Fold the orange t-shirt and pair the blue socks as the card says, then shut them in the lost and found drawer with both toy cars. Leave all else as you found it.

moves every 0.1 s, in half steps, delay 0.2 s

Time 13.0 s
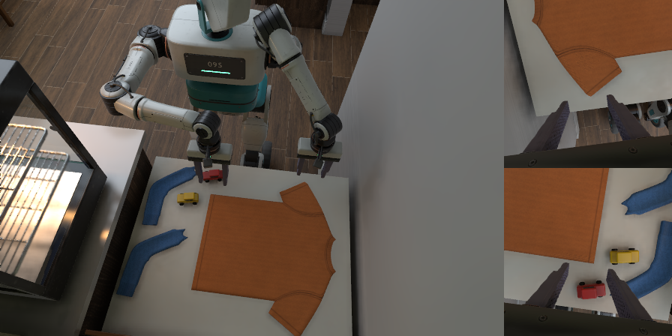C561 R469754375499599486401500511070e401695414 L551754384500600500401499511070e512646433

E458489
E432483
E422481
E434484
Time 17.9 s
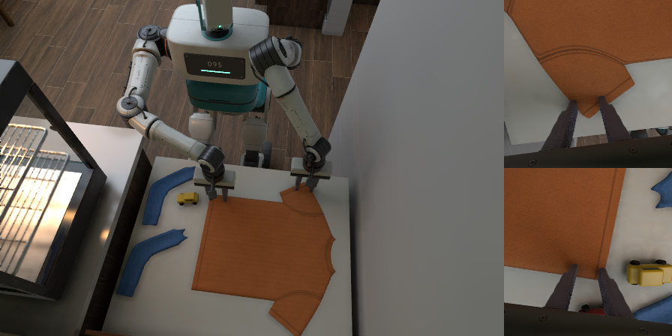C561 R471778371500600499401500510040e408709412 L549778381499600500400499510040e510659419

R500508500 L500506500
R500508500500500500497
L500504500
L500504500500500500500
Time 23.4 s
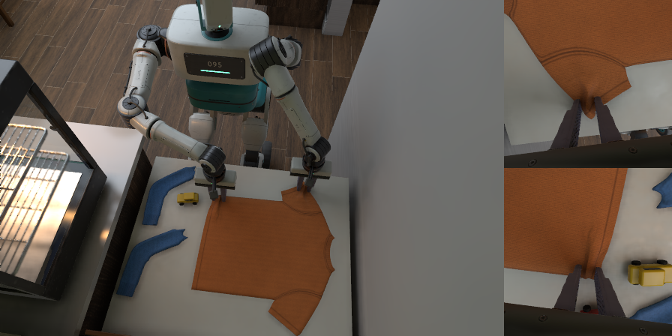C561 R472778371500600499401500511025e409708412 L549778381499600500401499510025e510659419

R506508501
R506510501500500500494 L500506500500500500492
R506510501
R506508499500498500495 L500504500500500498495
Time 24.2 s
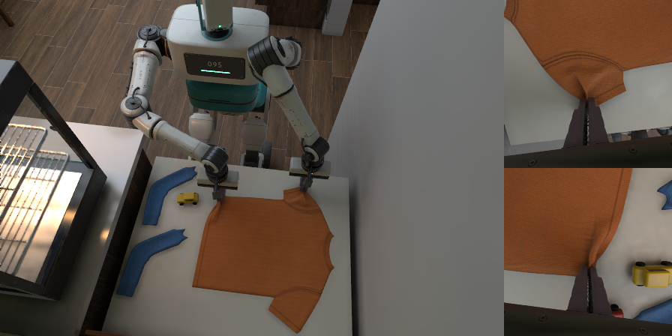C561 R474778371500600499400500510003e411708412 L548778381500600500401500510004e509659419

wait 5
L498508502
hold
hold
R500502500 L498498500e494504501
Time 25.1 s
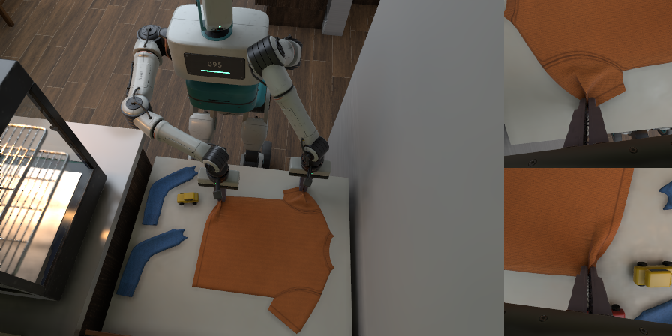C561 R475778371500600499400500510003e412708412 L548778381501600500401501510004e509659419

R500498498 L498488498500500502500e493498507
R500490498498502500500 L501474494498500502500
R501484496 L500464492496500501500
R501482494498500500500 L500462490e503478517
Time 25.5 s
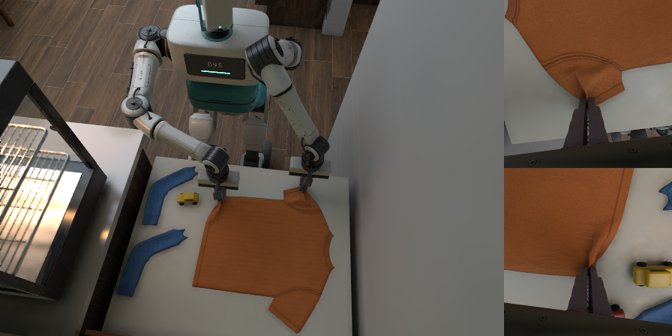C561 R475778370500600500400500510003e412709412 L548776381500600499401500510004e508659420

R501482494498500500500 L500464488498500502500e507478516
R499482494496500501500 L499466484496500501500e502486513
R498484491496500501500 L500466480e496490511
R498484487496500501500 L499466475496500499500
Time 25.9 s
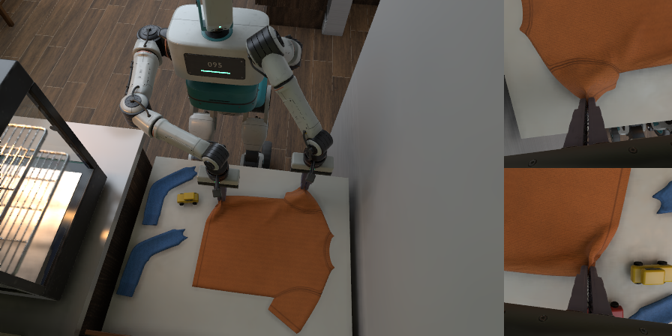C561 R475774369500600497401500511003e412706412 L548768378499600497401499510004e508655424

R499484485 L497468471
R499486485496500499500 L496470469496500501500
R499488485496500499500 L496474467
R499488484496500501500 L497474465496500501500
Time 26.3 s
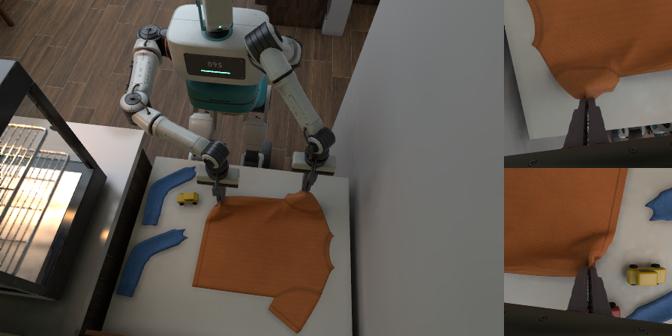C561 R474770367499600495401500511003e412704412 L547761373499600494401500510004e507653425

R499488484496500501500 L497478463496500499500
R497488481496500501500 L498480459496500499500
R497490481 L498482457496502501500
R499494482496500499500 L496486456496500501500e514506489
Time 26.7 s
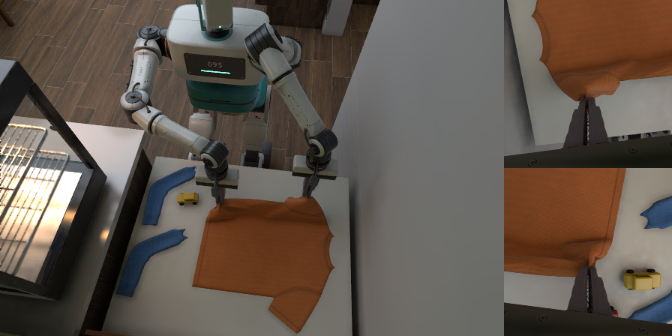C561 R474767362499600491401500511003e413702412 L546755364499600491401500510004e507655424

R498494479496500501500 L496488456496500501500
R496496479496500501500 L496492456496500499500
R498496479 L496494455496500499500
R499498484496500499500 L497496463496500501500
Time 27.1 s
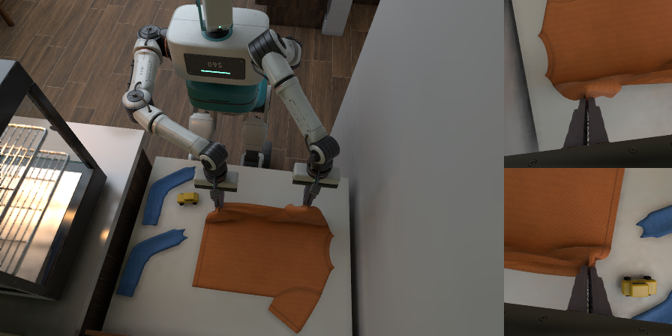C561 R474765359499599489401500511003e415702412 L546752355498599489401499511004e510656422

R500498488 L499498475496500501500
R499500494 L498498487
hold
hold
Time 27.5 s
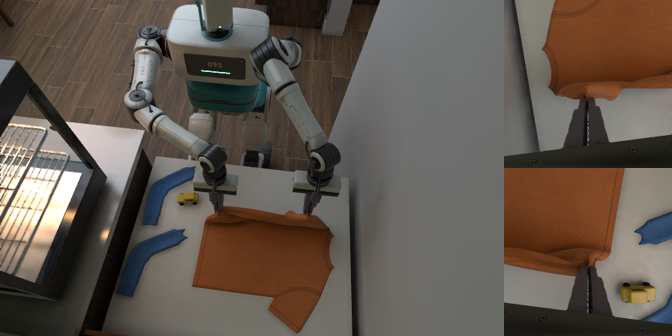C561 R473765355499599487401501511003e416701412 L545751348498599486401499510004e511659419

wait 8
R500500502
R501500506 L501500506 B502500500
R502500513 L502500513 B505500500
R501500516 L503500517 B509500500
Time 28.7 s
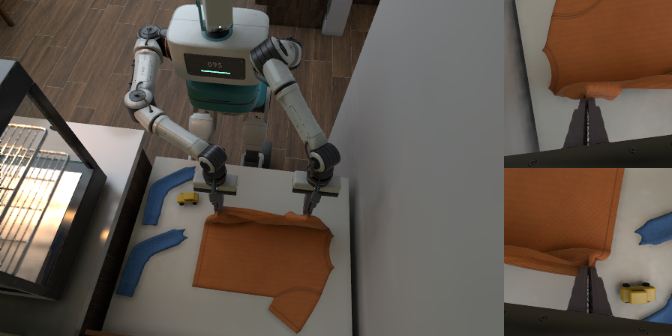C561 R473765355499599487401501511003e416701412 L545751348498599486401499510004e511659419

R502500523 L504500521 B512500500
R501500525 L503500525 B513500500
R503500527 L501500527 B513500500
R503500525 L501500525 B513500500
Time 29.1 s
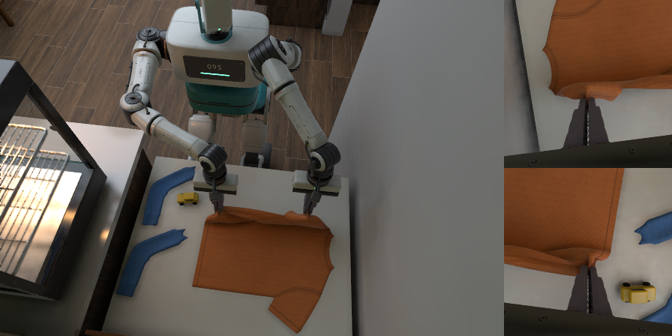C561 R473765356499599487401501511003e413701409 L545751348498599486401499510004e510657417

R502500521 L502500521 B511500500
R501500516 L503502517 B509500500
R502500513 L502498513 B506500500
hold
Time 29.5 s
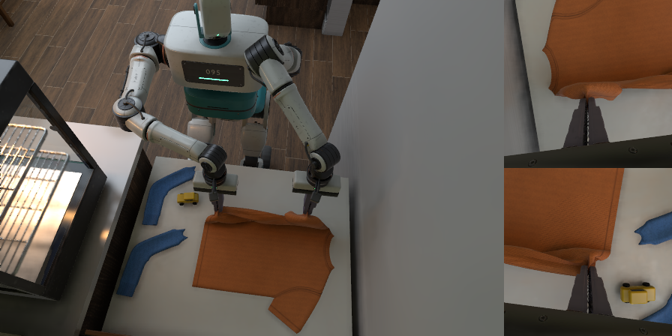C561 R473765355499599487401501511003e409701402 L545751348498599486401499510004e507654414

R500500502
hold
hold
hold
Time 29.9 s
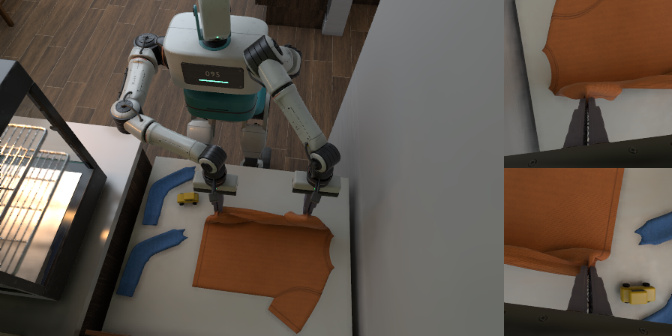C561 R473765356499599487401501511003e409701402 L545751348498599486401499510004e507654414

R500500500
hold
R500500500502500500500 L500502498502500500500
R500502500504500499500 L501504496506500499500
R500506500508500500500 L500508492511500498500
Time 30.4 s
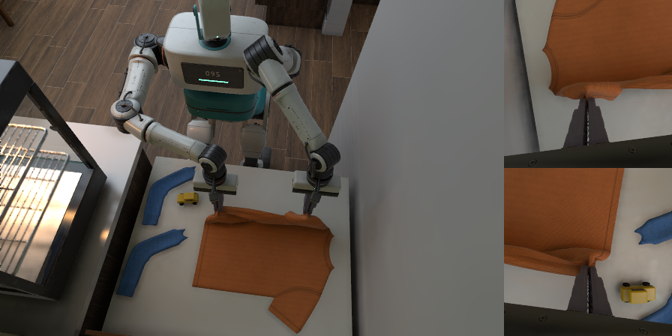C561 R473765356499599487401501511003e409701402 L545751348498599486401499510004e507654414

R500506498512500500500 L500512490513500498500
R500506498515500499500 L500514488516500499500
R498508498515500499500 L501514486516500499500
R498508498515498499500 L499514485517500497500e506544467
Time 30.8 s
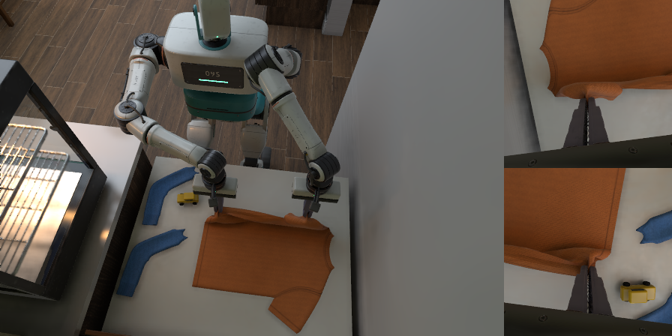C561 R473766355500600496401500511003e412702402 L545754346499600497401499510004e509660408

R500506498515498499500 L500512488517500497500e504548466
R500506498515500499500 L500514488517500497500e511548465
R498506498514500501500 L501514486517500497500e519548467
R498506498514500501500 L499514485516500499500e522550468
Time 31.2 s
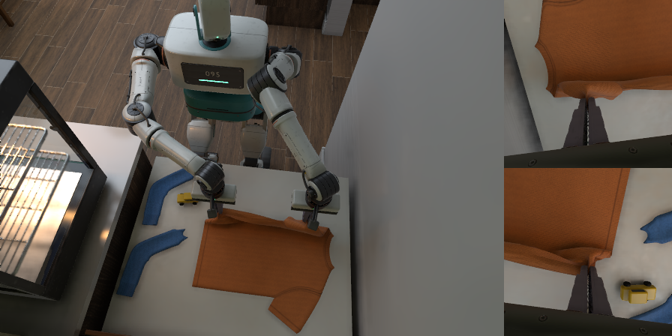C561 R473768355501600506401500510003e416704402 L545756343501600508401500510004e510667402

R498506498515500499500 L498512487516500499500e529552467
R500504500513500498500 L500512490515500499500e525550474
R500504500508500500500 L502510492511500498500
L501504494506500499500
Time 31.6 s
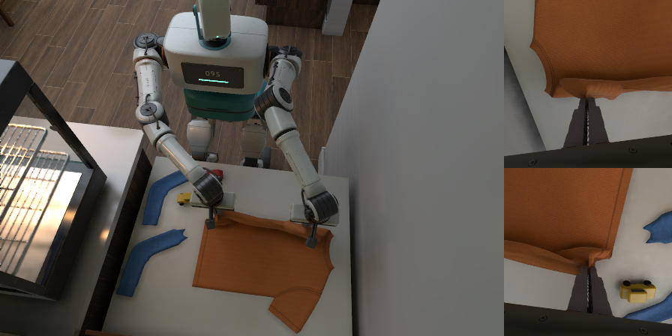C561 R473769354502599517401500510003e425705403 L545759341502598521401500510004e515678395

hold
L500500500
L500500500500500500500
hold
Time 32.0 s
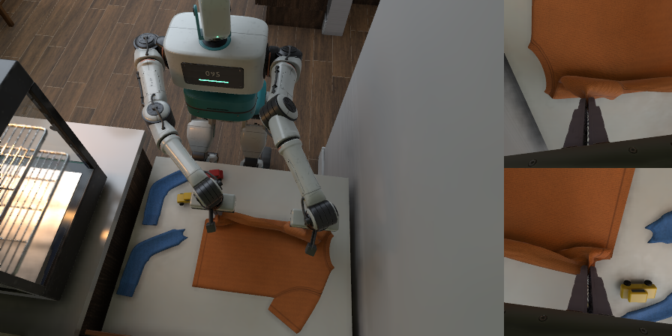C561 R473769355502598519401500510003e430705404 L545760340502597526401500510004e518684393

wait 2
R500500500500500500540
R500500500500500500540
R500500500500500500540
R500500500500500500540
R500500500502500500540
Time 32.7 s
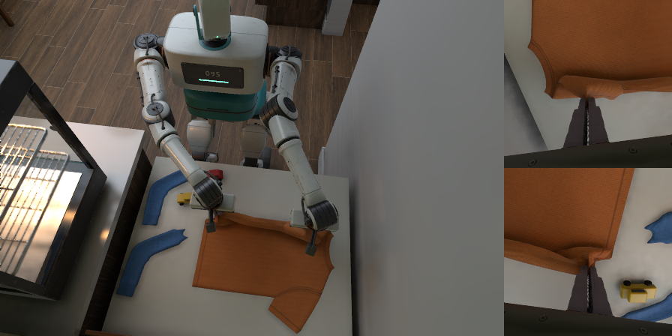C561 R473769354502598519401500510003e430705404 L545760340502597526401500510004e518684392

R500500500502500500522
hold
hold
hold
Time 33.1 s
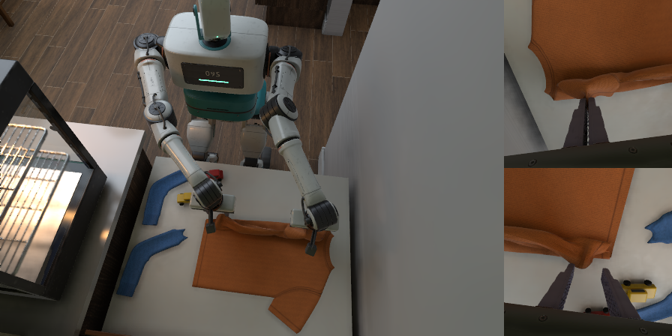C561 R473769354502598520401500511050e431705404 L545760340502597526401500510004e518684392

hold
hold
hold
R500492498498500500500
R499478494494500501500
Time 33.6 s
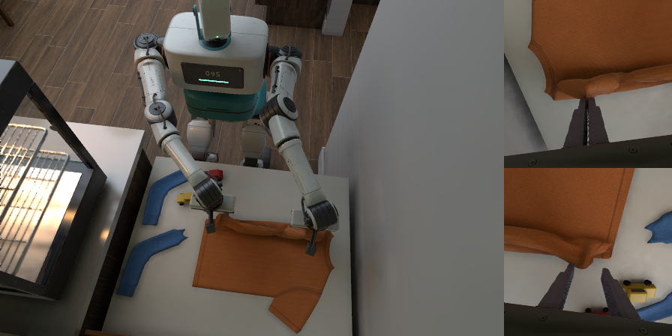C561 R473769354502598520401500511050e431705404 L545760340502597526401500510004e518684392

R498464489490500500500
R495454485484500501500
R493448482479500502500
R493450482477500502500
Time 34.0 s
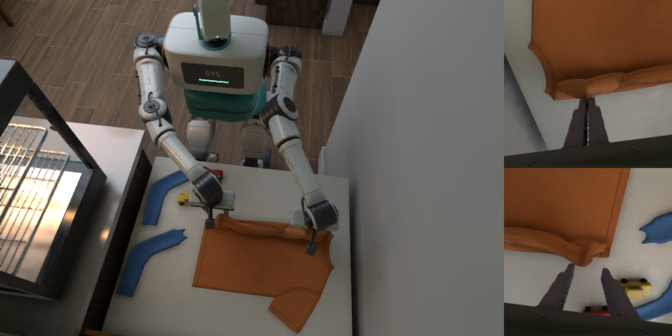C561 R473763353502599514401500510050e428703404 L545760340502597526401500510004e518684392

R495460485479500502500
R494474489485500501500
R495486493492500500500
hold
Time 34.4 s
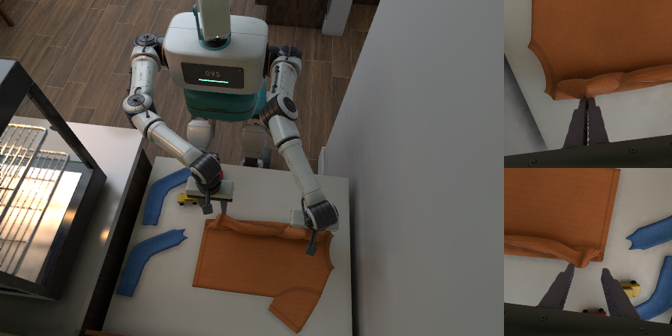C561 R471753349500600497401500510050e418695403 L545760340502597526401500510004e518684392

R502498500498498500500
hold
hold
R498502500 L500508500498500500500
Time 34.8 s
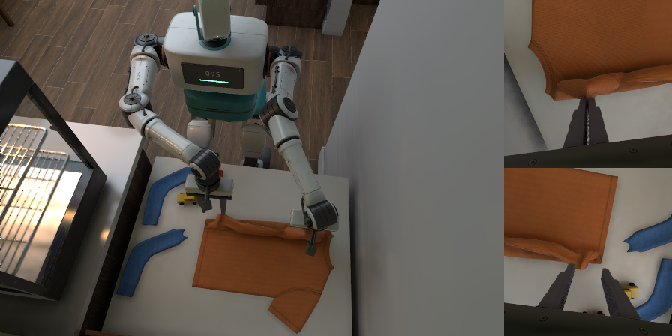C561 R471752349500600495400500510050e416695403 L545760340502597526401500510004e518684392

L500514500496500499500e481506503
L498520498494500501500e477506504
L498526498492500500500e475502505
L500528498490500500500e477498506
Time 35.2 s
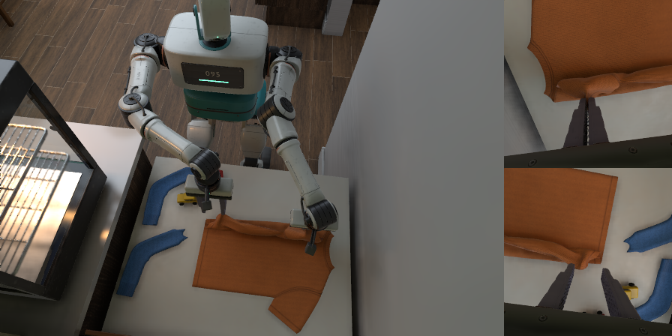C561 R471753349500600495400500510050e416695403 L545762340503597524401500510004e517685393

R500500500 L500528498490500500500
L498526498489500502500
L498526498489500502500
L498526498490500500500
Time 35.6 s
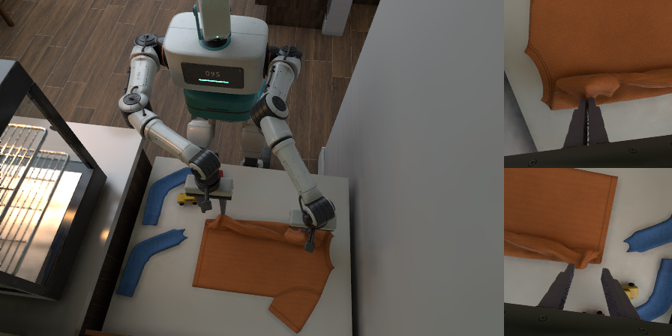C561 R471753349500600495400500510050e416695403 L545768339502599516400500510004e512685394

L500526498490500500500
L500520498492500500500
L500512498
L500506498498500500500
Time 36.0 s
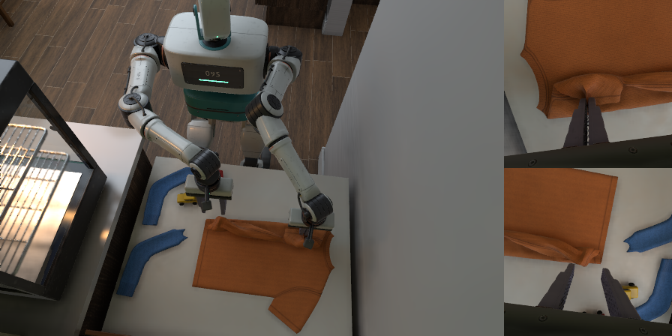C561 R471752349500600495400500510050e416695403 L545774339501600509400500510004e508684395

L500502500
hold
hold
hold
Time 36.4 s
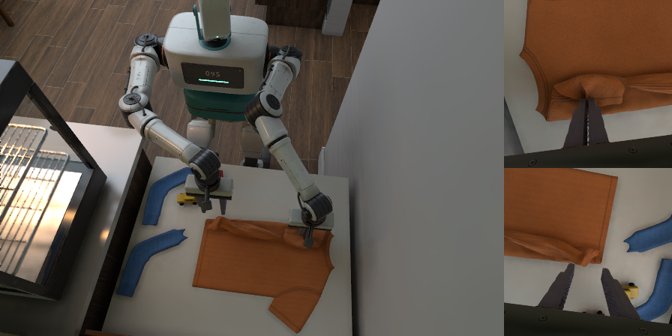C561 R471752349500600495400500510050e416695403 L545775338501600507400500510004e508684395

R511500496501500494494
R522502492500500488483
R535506488499500482500
R545508486500500478472
R550512485501500476500
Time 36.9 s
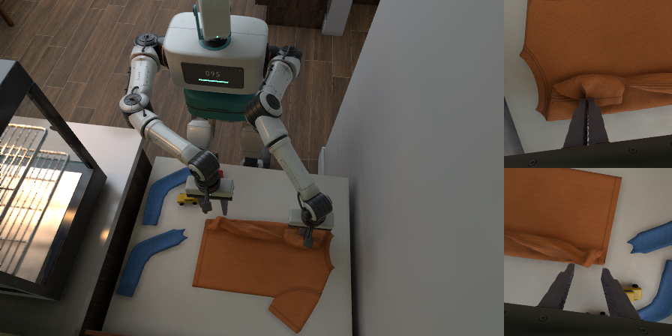C561 R473753348504600495401505510050e417696403 L545775338501600507400500510004e508684395

R552516485501500476488
R552518485501500476500
R554520486499500473489
R554520486499500473500
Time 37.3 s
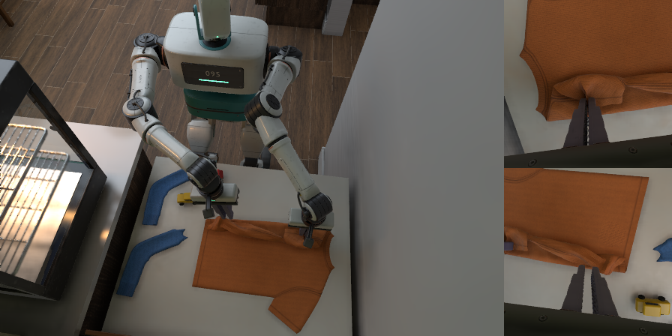C561 R485756344524597496403524510011e419701402 L545775338501600507400500510004e508684395

R554522486499500475500
R558524487499500475500
R558528487499500475500
R560534487497500475500
